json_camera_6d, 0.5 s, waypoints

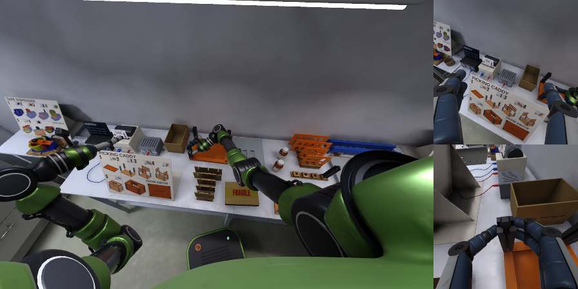R -177 24 943, -83 17 53, 18 -82 54, 19, tips 0 -18 144, 12 18 146, -12 18 146. L -442 -8 539, -21 -35 91, 97 -19 14, 126, tips 0 75 145, 12 -74 147, -12 -74 147. Base. Camera 922, 0 -58 -81
{"right": {"position": [-0.177, 0.024, 0.943], "rotation": [-0.526, -0.546, -0.653, 0.176, -0.820, 0.544], "gripper": 0.019, "thumb": [0.000, -0.018, 0.144], "index": [0.012, 0.018, 0.146], "middle": [-0.012, 0.018, 0.146]}, "left": {"position": [-0.442, -0.008, 0.539], "rotation": [-0.127, -0.915, -0.382, 0.970, -0.194, 0.144], "gripper": 0.126, "thumb": [0.000, 0.075, 0.145], "index": [0.012, -0.074, 0.147], "middle": [-0.012, -0.074, 0.147]}, "base": [0.000, 0.000, 0.000]}

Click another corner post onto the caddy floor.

{"right": {"position": [-0.176, 0.033, 0.954], "rotation": [-0.527, -0.545, -0.652, 0.177, -0.821, 0.543], "gripper": 0.004, "thumb": [0.000, 0.012, 0.128], "index": [0.012, -0.011, 0.131], "middle": [-0.012, -0.010, 0.131]}, "left": {"position": [-0.442, -0.008, 0.538], "rotation": [-0.127, -0.915, -0.383, 0.970, -0.194, 0.144], "gripper": 0.126, "thumb": [0.000, 0.075, 0.145], "index": [0.012, -0.074, 0.147], "middle": [-0.012, -0.074, 0.147]}, "base": [0.000, 0.000, 0.000]}
